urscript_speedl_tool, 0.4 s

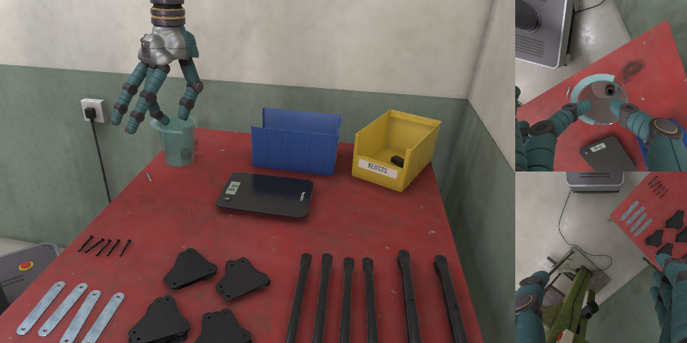R -412 147 291, 0 100 0, 85 0 53, 202, tips 0 -119 232, 37 116 235, 0 116 235, -37 116 235. L -229 418 1067, -4 100 -2, 68 4 73, 33, tips 0 32 232, 37 -153 215, 0 -29 235, -37 -154 216. Camera 564, 0 49 87, 100 -1 0

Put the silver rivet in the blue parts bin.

speedl(in_tool([0.000, -0.001, 0.000, 0.00, 0.00, 0.00]), a=5) # right
rq_move(0) # right
set_thumb([0.000, 0.000, 0.000]) # right
set_index([0.000, 0.000, 0.000]) # right
set_middle([0.000, 0.000, 0.000]) # right
set_ring([0.000, 0.000, 0.000]) # right
speedl(in_tool([0.001, -0.005, -0.074, 0.01, -0.02, 0.00]), a=5) # left
rq_move(213) # left
set_thumb([0.000, 0.000, 0.000]) # left
set_index([0.000, -0.007, -0.006]) # left
set_middle([0.000, 0.000, 0.000]) # left
set_ring([0.000, -0.011, -0.009]) # left
